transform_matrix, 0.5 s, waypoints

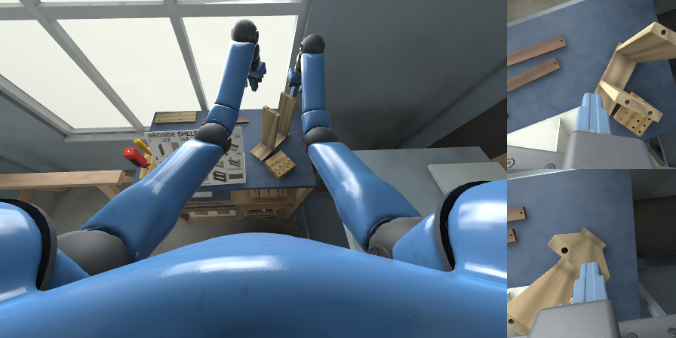R 753 -215 1161, 27 1 -96, 6 -100 0, 0. L 725 -32 1216, 28 -15 -95, -49 -87 -1, 0. Base. Head -2 62. Camera 88 -1 1678, 47 -2 -88, -4 -100 0
right matrix: 0.960 0.060 0.273 0.753 0.059 -0.998 0.015 -0.215 0.274 0.002 -0.962 1.161; gripper: 0.000
left matrix: 0.826 -0.487 0.284 0.725 -0.464 -0.873 -0.147 -0.032 0.319 -0.010 -0.948 1.216; gripper: 0.000
base: 0.000 0.000 0.000
head: -0.040 1.082

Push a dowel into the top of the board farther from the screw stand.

right matrix: 0.965 0.061 0.255 0.756 0.059 -0.998 0.016 -0.216 0.256 0.000 -0.967 1.129
left matrix: 0.827 -0.487 0.280 0.730 -0.465 -0.873 -0.146 -0.033 0.316 -0.009 -0.949 1.214
